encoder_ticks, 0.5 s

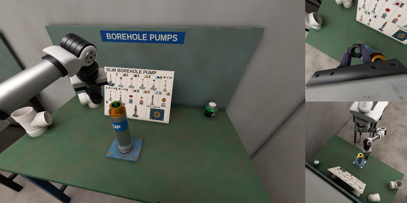R joints -95 110 64 109 87 89 -55, 660 295 383, 42 29 -86, 57 -82 0, 28. Torso joints 687. Base. Head 5 36. Camera 257 8 647, 81 7 -59, 9 -100 0
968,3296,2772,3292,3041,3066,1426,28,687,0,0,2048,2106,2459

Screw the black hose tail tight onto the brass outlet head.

1039,3316,2695,3343,3009,3157,1301,19,687,0,0,2048,2105,2459
